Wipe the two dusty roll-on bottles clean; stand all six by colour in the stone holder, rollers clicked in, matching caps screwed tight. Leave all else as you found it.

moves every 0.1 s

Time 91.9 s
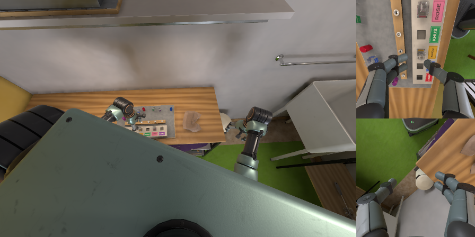C564 R584675310500600500424500565080t500451646i512548646m488548646e555626237 L431687333500600501501501400034t500526645i512476647m488475647e395611263 E522564

L489495542499498500500
L489500547499498500500
L489501547500498500500
L489501546501497500500
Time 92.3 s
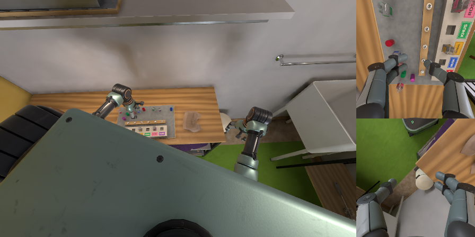C564 R584675310500600500424500565080t500451646i512548646m488548646e555626236 L426687352501600499504499400034t500526645i512476647m488475647e400613277 E522564

L490503542
L493510531501499501500
L495517518501499501500
L498513506
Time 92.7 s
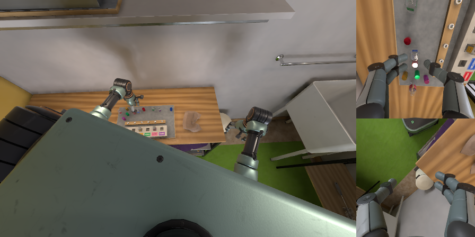C564 R584675310500600500424500565080t500451646i512548646m488548646e555626236 L423692364500600500507500400034t500526645i512476647m488475647e408614288 E522564

hold
hold
L500500498500500500500
hold
hold
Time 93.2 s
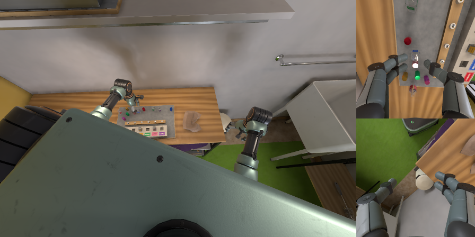C564 R584675310500600500424500565080t500451646i512548646m488548646e555626236 L423692364500600500507500400034t500526645i512476647m488475647e409615289 E522564

hold
L500511499500498500500
L500521499500496500500
L501524499500496500500
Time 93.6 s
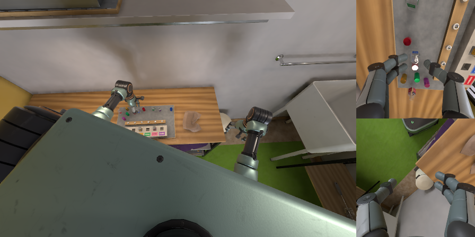C564 R584675310500600500424500565080t500451646i512548646m488548646e555626236 L423696364500600500510500400034t500526645i512476647m488475647e412616289 E522564

L500519499
L501512499
L500504499
hold
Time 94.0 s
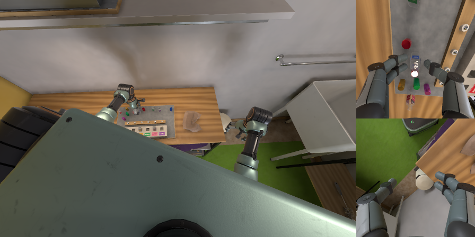C564 R584675310500600500424500565080t500451646i512548646m488548646e555626236 L423701364500600500511500401034t500526645i512476647m488475647e414616290 E522564

hold
Lt500496500i500504500m500505500
Li500505500
Lt500496500i500505500m500505500
Lt500496500i500505500m500505500
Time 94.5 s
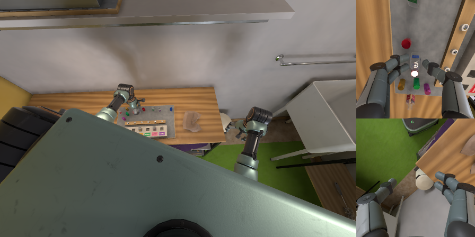C564 R584675310500600500424500565080t500451646i512548646m488548646e555626236 L423701364500600500511500401026t500522645i512480647m488479647e414616290 E522564

Lt500496500i500505500m500505500
Lt500496500i500505500m500505500
Lt500496500i500505500m500506500
Lt500500501i500501500m500501500
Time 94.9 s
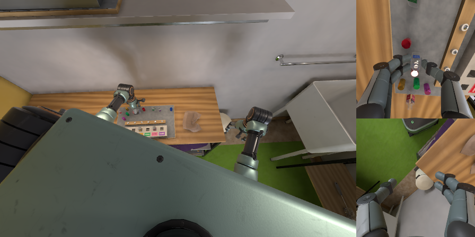C564 R584675310500600500424500565080t500451646i512548646m488548646e555626236 L423701364500600500511500401019t500519646i512484647m488484647e414616290 E522564

Lt500495498i500504498m500504498
Lt500490496i500507497m500507497
Lt500486494i500510496m500510496
hold
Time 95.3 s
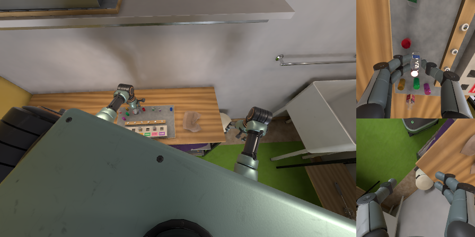C564 R584675310500600500424500565080t500451646i512548646m488548646e555626236 L423701364500600500511500401016t500518645i512485646m488485646e414616290 E522564

Li500510496m500510496
hold
hold
hold
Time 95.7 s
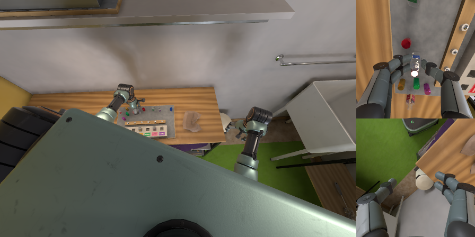C564 R584675310500600500424500565080t500451646i512548646m488548646e555626236 L423701364500600500511500401016t500518645i512485646m488485646e414616290 E522564

L500488499
L500476497
L498472487
L497478472500501500500
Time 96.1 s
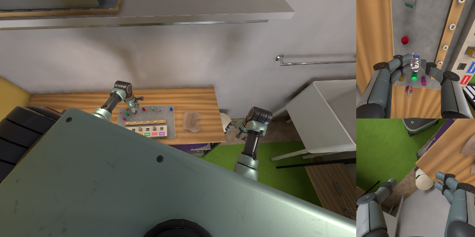C564 R584675310500600500424500565080t500451646i512548646m488548646e555626236 L423692361500600500511500401016t500518645i512485646m488485646e408615287 E522564

L496486459
L496495451500501499500
L495500448500502499500
L495501449
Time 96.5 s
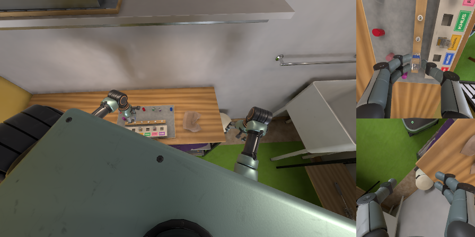C564 R584675310500600500424500565080t500451646i512548646m488548646e555626236 L421690343500600501509501400016t500518645i512485646m488485646e394609272 E522564

L496503453
L497505459499501500500
L498509475
L499514490
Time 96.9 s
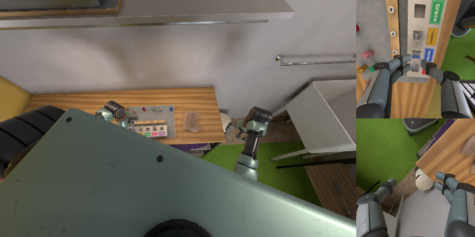C564 R584675310500600500424500565080t500451646i512548646m488548646e555626237 L420692327500600500508500400016t500518645i512485646m488485646e386602263 E522564

L500513498
L500510500
L500506500
hold
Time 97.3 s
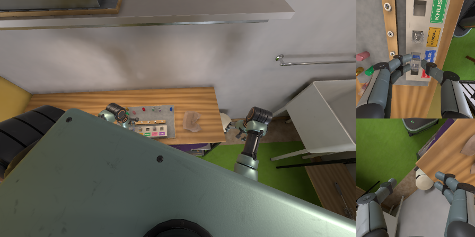C564 R584675310500600500424500565080t500451646i512548646m488548646e555626236 L420696327500600500508500400016t500518645i512485646m488485646e389605261 E522564

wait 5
L501500500
hold
hold
hold
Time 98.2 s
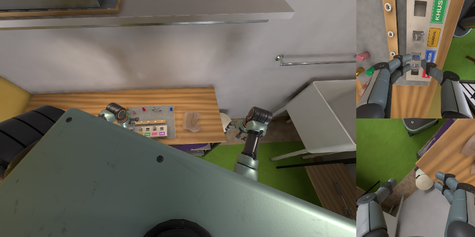C564 R584675310500600500424500565080t500451646i512548646m488548646e555626236 L420696327500600500508500400016t500518645i512485646m488485646e389605261 E522564

L500507499
L500513499
L500511499
hold
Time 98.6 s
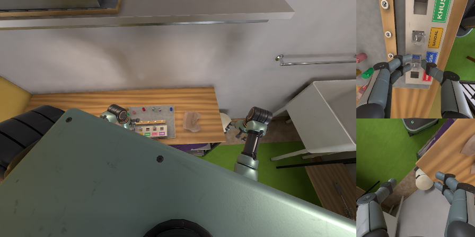C564 R584675310500600500424500565080t500451646i512548646m488548646e555626236 L420699327500600500508500400016t500518645i512485646m488485646e391608261 E522564

hold
Lt500491497i500507498m500507498
Lt500497499i500503499m500502499
L500501500t500501500i500499500m500499500
Lt500502500i500498500m500498500
Lt500503500i500497500m500497500
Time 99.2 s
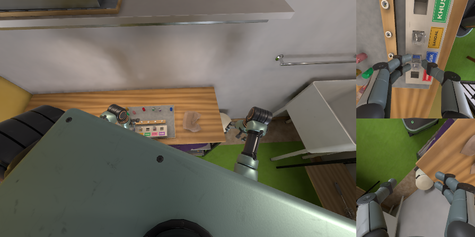C564 R584675310500600500424500565080t500451646i512548646m488548646e555626236 L420699327500600500508500400020t500520645i512483646m488483646e392608261 E522564

Lt500504500i500496500m500496500
Lt500507500i500492500m500492500
Lt500505500
Lt500502500
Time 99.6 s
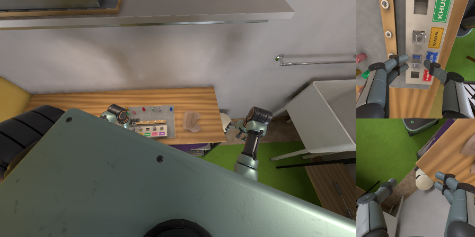C564 R584675310500600500424500565080t500451646i512548646m488548646e555626236 L420699327500600500508500400033t500526645i512476646m488477646e392608261 E522564

hold
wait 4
L500498499
L500487499
L499475501500499500500
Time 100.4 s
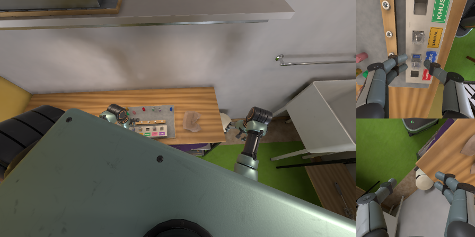C564 R584675310500600500424500565080t500451646i512548646m488548646e555626236 L420697327500600500508500400034t500526645i512475646m488475646e390606261 E522564

L490472511500494500500
L481476522500488500500
L472486533500482500500
L467496539500478500500
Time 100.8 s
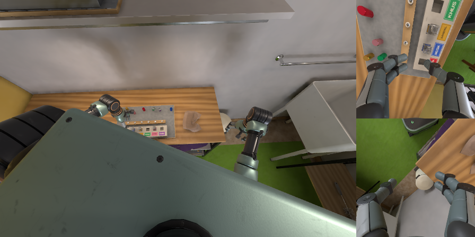C564 R584675310500600500424500565080t500451646i512548646m488548646e555626236 L412687335500600500523500403034t500526645i512475646m488475646e382596270 E522564

L464500542501476500500
L464501542501477500500
L463501542500477500500
L466502539500478500500
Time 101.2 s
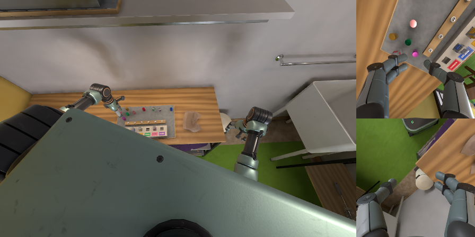C564 R584675310500600500424500565080t500451646i512548646m488548646e555626236 L397687354500600499555499417034t500526645i512475646m488475646e386598281 E522564

L474510530501483501500
L485518517501490501500
L493514507
L498505501500499501500
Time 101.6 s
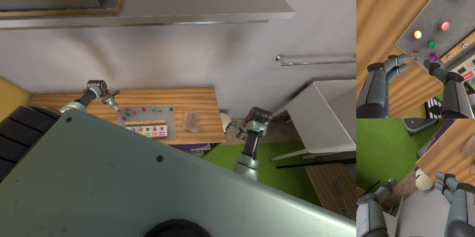C564 R584675310500600500424500565080t500451646i512548646m488548646e555626236 L389692363501600500569499428034t500526645i512475646m488475646e393603289 E522564

hold
hold
L501500499501500500500
hold
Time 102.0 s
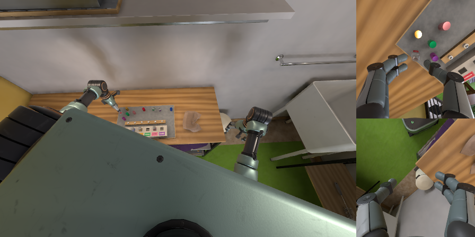C564 R584675310500600500424500565080t500451646i512548646m488548646e555626236 L389692363500600500569500428034t500526645i512475646m488475646e394603290 E522564

hold
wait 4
L500501498
hold
hold
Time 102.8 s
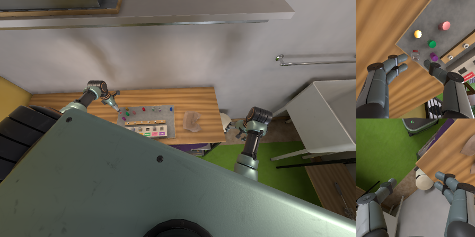C564 R584675310500600500424500565080t500451646i512548646m488548646e555626236 L389692363500600500569500428034t500526645i512475646m488475646e393603289 E522564

hold
L500510499500502500500
L499520499500503500500
L500523499
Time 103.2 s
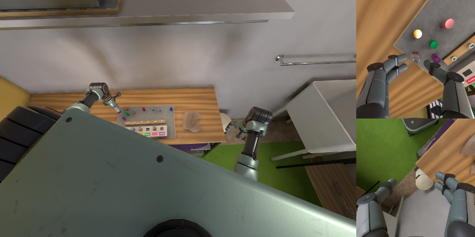C564 R584675310500600500424500565080t500451646i512548646m488548646e555626236 L389696362500600500568500426034t500526645i512475646m488475646e396605291 E522564

L501520500
L501512499
L500504499
hold
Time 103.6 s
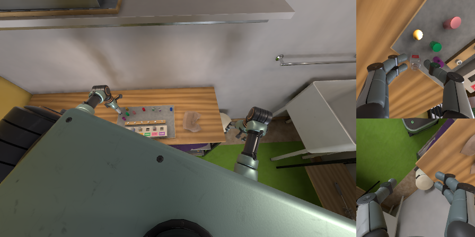C564 R584675310500600500424500565080t500451646i512548646m488548646e555626236 L389701362500600500567500426034t500526645i512475646m488475646e400607292 E522564

hold
Lt500496500i500504500m500504500
hold
Lt500496500i500505500m500504500
Lt500496500i500505500m500504500
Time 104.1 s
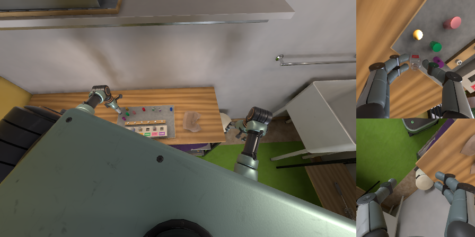C564 R584675310500600500424500565080t500451646i512548646m488548646e555626236 L389701362500600500567500426026t500522645i512479646m488479646e400607292 E522564

Lt500496500i500504500m500504500
Lt500496500i500505500m500504500
Lt500496500i500505500m500504500
Lt500501500i500502500m500504500
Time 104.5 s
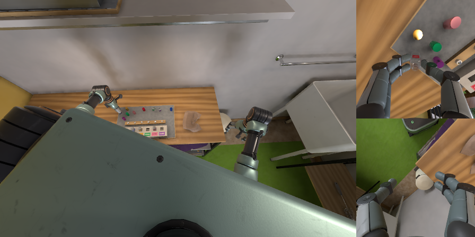C564 R584675310500600500424500565080t500451646i512548646m488548646e555626236 L389701362500600500567500426019t500519645i512483647m488482646e400607292 E522564

Lt500501500i500499500m500505500
Lt500495498i500504498m500502499
Lt500489496i500507497m500505498
Li500507498m500504498
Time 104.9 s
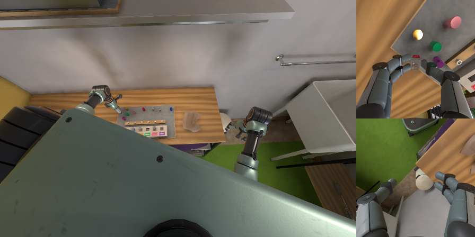C564 R584675310500600500424500565080t500451646i512548646m488548646e555626236 L389701362500600500567500426017t500518645i512484646m488484646e400607292 E522564

Lt500491497m500505498
Li500507498m500506498
hold
Li500508497
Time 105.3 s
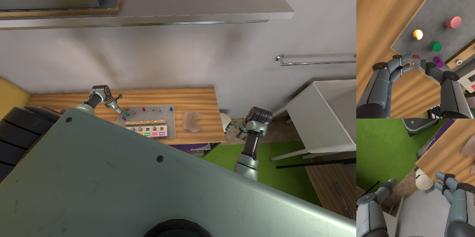C564 R584675310500600500424500565080t500451646i512548646m488548646e555626236 L389701362500600500567500426017t500517645i512483646m488484646e400607292 E522564

Lt500491497
L500498499m500507497
L500487500
L501476498500501500500i500508497
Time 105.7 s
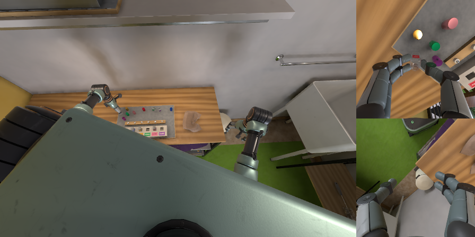C564 R584675310500600500424500565080t500451646i512548646m488548646e555626236 L389698363500600500567500426016t500517645i512484646m488484646e398606291 E522564

L505472487500507500500t500490497
L512476473500513500500t500490496i500509497
L519485461500519500500t500488495i500510497m500508497
L523495454500523500500
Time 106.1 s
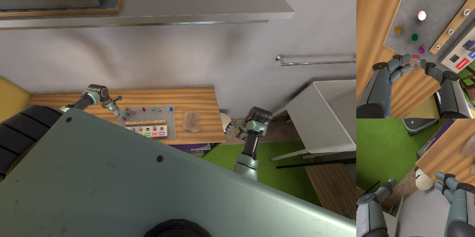C564 R584675310500600500424500565080t500451646i512548646m488548646e555626236 L393689353499600500554501416016t500517645i512484646m488484646e386598281 E522564

L526500450500525499500
L526501451499525499500t500489496
L523502455499523499500
L520505459500521499500
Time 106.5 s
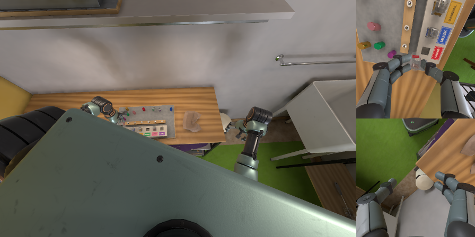C564 R584675310500600500424500565080t500451646i512548646m488548646e555626236 L405690330500600500516500401016t500517645i512484646m488484646e377590270 E522564

L512510475500513500500
L505515490500505500500
L501514499
L501511500499500500500
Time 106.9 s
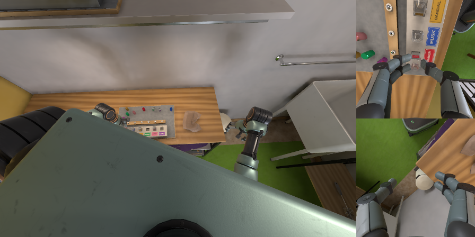C564 R584675310500600500424500565080t500451646i512548646m488548646e555626236 L407695326500600500508500400016t500517645i512484646m488484646e379594264 E522564

L500506500
L500503499
hold
hold
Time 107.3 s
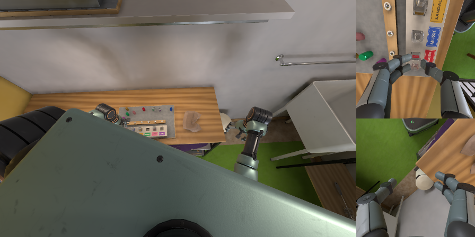C564 R584675310500600500424500565080t500451646i512548646m488548646e555626236 L407696326500600500508500400016t500517645i512484646m488484646e381596264 E522564

L500507500
L501513500
L501510499
hold
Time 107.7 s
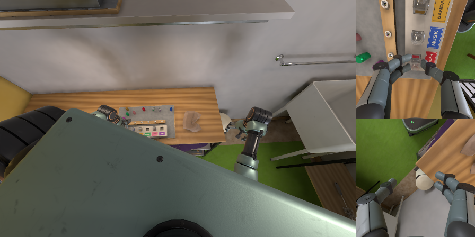C564 R584675310500600500424500565080t500451646i512548646m488548646e555626236 L407699326500600500508500400016t500517645i512484646m488484646e383599263 E522564

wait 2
Lt500494498i500505498m500504499
Lt500500501i500501500m500501500
Lt500502500i500498500m500498500
Lt500503500i500497500m500497500
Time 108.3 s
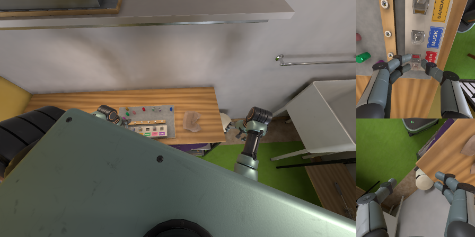C564 R584675310500600500424500565080t500451646i512548646m488548646e555626236 L407699326500600500508500400018t500519646i512483646m488484646e383599263 E522564

Lt500503499i500496500m500496500
Lt500506500i500493500m500493500
hold
Lt500504500
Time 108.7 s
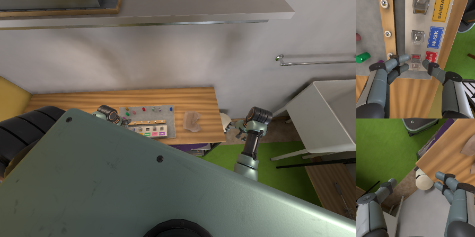C564 R584675310500600500424500565080t500451646i512548646m488548646e555626236 L407699326500600500508500400029t500524645i512477646m488478646e383599263 E522564

hold
hold
Lt500501500
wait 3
L500494500
L499483500
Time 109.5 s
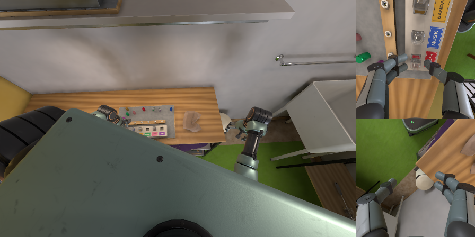C564 R584675310500600500424500565080t500451646i512548646m488548646e555626236 L407698326500600500508500400033t500526645i512475646m488476646e383598263 E522564

L504475503500501500500
L512472509
L521478519500502500500
L529490529500504500500
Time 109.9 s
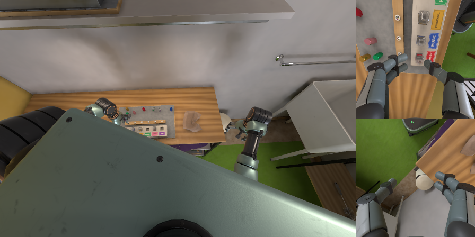C564 R584675310500600500424500565080t500451646i512548646m488548646e555626236 L412687330500600500506500400033t500526645i512475646m488476646e379593268 E522564

L535498534500505500500
L537500535500504500500
L537501534500504500500
L537501535500504500500
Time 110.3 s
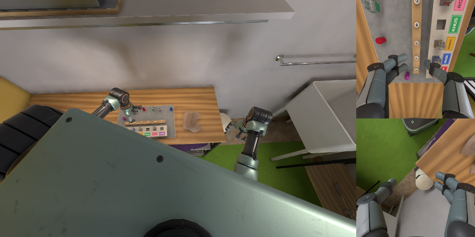C564 R584675310500600500424500565080t500451646i512548646m488548646e555626236 L427687345500600499500499400034t500526645i512475646m488476646e397611274 E522564

L536501534501505500500
L537500534501505500500
L537501535501504500500
L535501534500504500500
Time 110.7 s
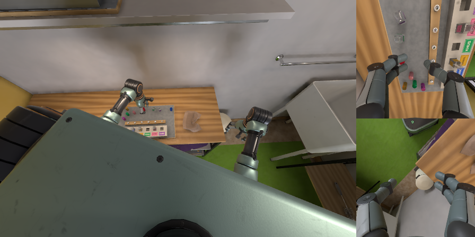C564 R584675310500600500424500565080t500451646i512548646m488548646e555626236 L441687359500600500494500400034t500526645i512475646m488476646e419620285 E522564

L529506527500504500500
L519514517
L509516508
L502509502
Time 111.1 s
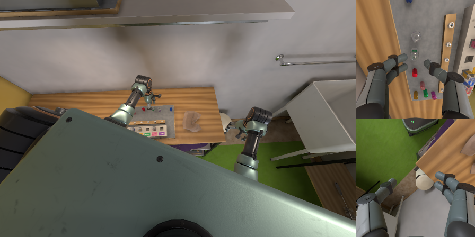C564 R584675310500600500424500565080t500451646i512548646m488548646e554626236 L451691369500600499489499401034t500526645i512475646m488476646e431620293 E522564

L500503500501500500500
hold
hold
hold
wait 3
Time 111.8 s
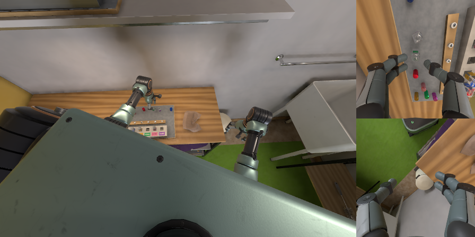C564 R584675310500600500424500565080t500451646i512548646m488548646e555626236 L451692370500600500489500401034t500526645i512475646m488476646e431620294 E522564

hold
L499500499
hold
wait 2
L499511500500499500500
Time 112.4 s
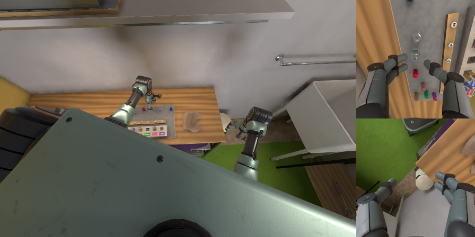C564 R584675310500600500424500565080t500451646i512548646m488548646e555626236 L451692369500600500489500401034t500526645i512475646m488476646e431620294 E522564

L499521500500498500500
L499523500500498500500
L499519500
L500512499
